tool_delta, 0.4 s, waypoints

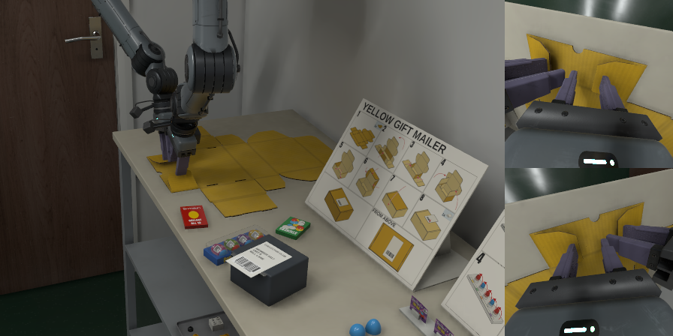R -166 823 1703, -13 94 31, -37 -34 86, 44. L -194 833 1771, 13 94 -30, -37 33 87, 43. Base. Camera 863, 2 44 90, 100 -4 0

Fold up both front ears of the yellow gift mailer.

R499505491500500500501 L500495486501500500501 B501499500
